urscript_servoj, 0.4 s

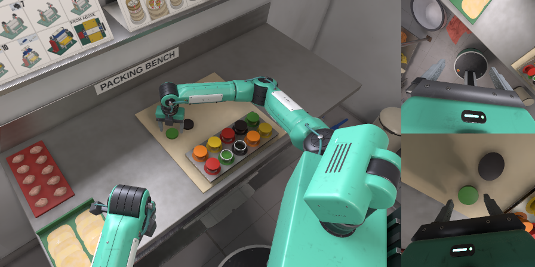R joints 61 52 -61 89 -108 95 -73, 630 -375 49, 0 0 -100, -97 -26 0, 75. L joints 101 40 -84 116 -76 98 -102, 482 135 262, 0 0 -100, 0 -100 0, 110. Torso joints 640. Base. Camera 261 348 1083, 19 -57 -80, -94 -35 3
servoj([1.0645, 0.9040, -1.0574, 1.5558, -1.8799, 1.6626, -1.2783]) # right
rq_move(82) # right
servoj([1.7708, 0.6908, -1.4635, 2.0319, -1.3282, 1.7100, -1.7750]) # left
rq_move(0) # left
set_torso([0.640])
set_base([0.000, 0.000, 0.0000])

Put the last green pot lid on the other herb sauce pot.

servoj([1.0387, 0.9039, -1.0630, 1.5464, -1.8902, 1.6246, -1.2862]) # right
set_base([0.000, 0.000, -0.0001])
